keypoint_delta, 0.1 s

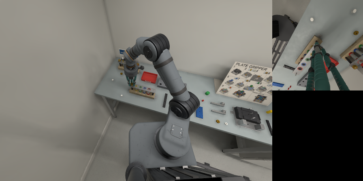R -37 705 519, 0 100 0, -88 0 47, 28. Camera 824, 0 84 54, 100 0 0

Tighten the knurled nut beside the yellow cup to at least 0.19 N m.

R500500500506500522494500478
